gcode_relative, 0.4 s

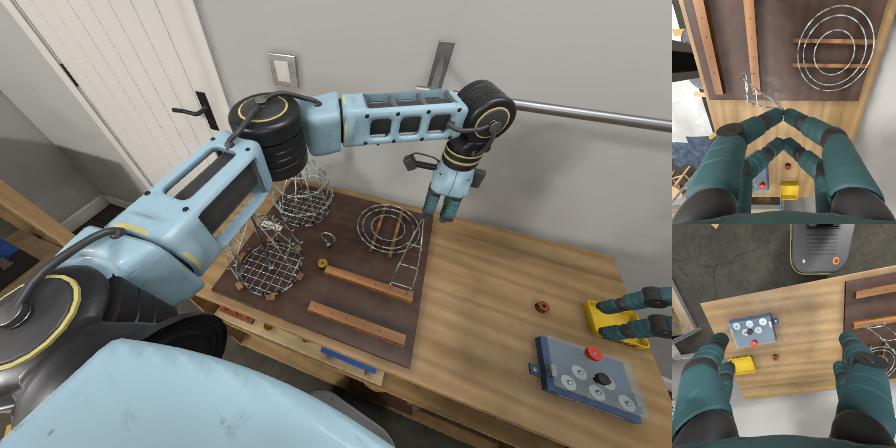R 387 -275 348, 0 0 -100, 0 100 0, 112, tips 19 -66 131, 19 66 131, -19 66 131, -19 -66 131. L 537 32 271, 0 0 -100, 99 17 0, 0, tips 19 6 131, 19 -8 131, -19 -6 130, -19 5 130. Base. Head 30 50. Camera 121 37 664, 55 32 -77, 50 -87 0

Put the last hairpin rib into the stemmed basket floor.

T2 G91 G1 X0.1 Y-0.6 Z10.4
T2 M100 (thumb) 0.0 -1.3 -0.9
T2 M100 (index) 0.0 2.4 -0.6
T2 M100 (middle) 0.0 1.6 -1.5
T2 M100 (ring) 0.0 -2.6 -1.5
